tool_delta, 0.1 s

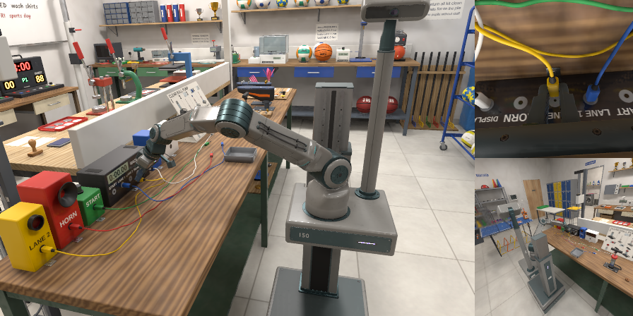R -408 557 1157, -54 83 16, -26 1 -97, 13. Base. Camera 618, -1 39 92, 100 4 0

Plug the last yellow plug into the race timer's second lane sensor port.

R490499507500499500487 B500500500
